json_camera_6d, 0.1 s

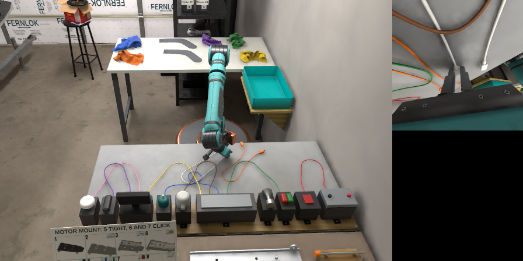R 163 130 1685, 39 38 84, -70 -47 54, 13. Camera 1209, 1 -76 -65
{"arm": {"position": [0.163, 0.130, 1.685], "rotation": [-0.601, 0.795, -0.081, -0.697, -0.471, 0.541], "gripper": 0.013}}

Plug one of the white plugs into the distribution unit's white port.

{"arm": {"position": [0.164, 0.105, 1.657], "rotation": [-0.625, 0.778, -0.061, -0.665, -0.490, 0.563], "gripper": 0.000}}
